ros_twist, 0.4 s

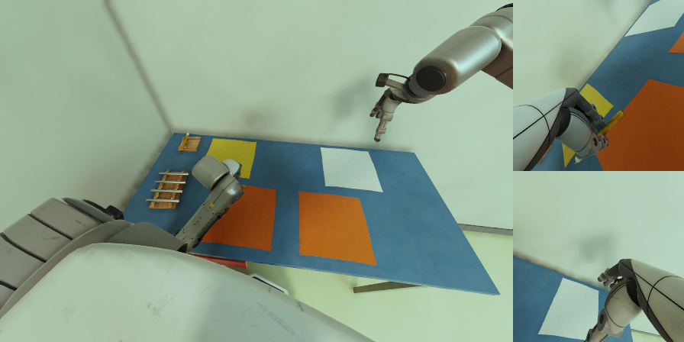R 670 -127 464, 0 0 -100, 100 0 0, 104, tips 9 -10 133, 25 112 135, 7 113 135, -11 113 131. L 435 275 221, -1 14 -99, -100 -4 1, 7, tips 16 -35 134, 24 -58 135, 7 -58 136, -11 -55 131. Base. Head 24 52. Camera 124 30 791, 56 25 -79, 41 -91 0

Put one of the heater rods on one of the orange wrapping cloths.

right_twist: {linear: {x: 0.000, y: -0.002, z: 0.000}, angular: {x: 0.00, y: 0.00, z: 0.00}}
right_gripper: {position: 0.104}
right_thumb: {thumb_x: 0.000, thumb_y: 0.000, thumb_z: 0.000}
right_index: {index_x: 0.000, index_y: 0.000, index_z: 0.000}
right_middle: {middle_x: 0.000, middle_y: 0.000, middle_z: 0.000}
right_ring: {ring_x: 0.000, ring_y: 0.000, ring_z: 0.000}
left_twist: {linear: {x: -0.026, y: -0.099, z: -0.035}, angular: {x: 0.00, y: -0.03, z: 0.37}}
left_gripper: {position: 0.000}
left_thumb: {thumb_x: -0.003, thumb_y: 0.001, thumb_z: 0.001}
left_index: {index_x: 0.000, index_y: 0.000, index_z: 0.000}
left_middle: {middle_x: -0.001, middle_y: 0.001, middle_z: -0.002}
left_ring: {ring_x: 0.000, ring_y: 0.000, ring_z: 0.000}
cmd_vel: {linear: {x: 0.000, y: 0.000}, angular: {z: 0.000}}
head: {pan: 0.00, tilt: 0.00}
